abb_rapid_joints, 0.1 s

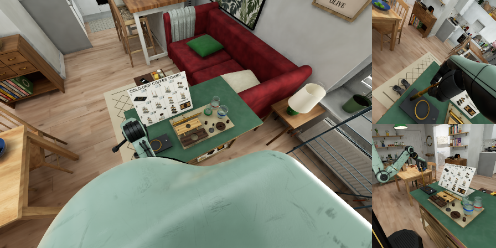R joints 6 -2 129 4 -91 -5, 521 -14 245, 0 0 -100, 100 0 0, 1, tips 20 42 148, 22 70 150, 8 53 79, -13 50 70. Torso joints 839. Camera 84 -41 953, 40 -30 -86, -60 -80 0
MoveAbsJ [6.0,-1.6,129.3,3.6,-90.8,-4.9], vmax, fine, tool0;
g_MoveTo 0.7;
Set_thumb [19.6,41.8,148.3];
Set_index [21.8,69.9,150.4];
Set_middle [7.9,53.4,79.5];
Set_ring [-13.3,49.7,70.4];
Set_torso [839.1];

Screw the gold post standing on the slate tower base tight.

g_MoveTo 7.4;
Set_thumb [17.6,36.8,148.3];
Set_index [23.8,74.9,150.4];
Set_middle [7.9,53.4,83.5];
Set_ring [-13.3,49.7,73.2];
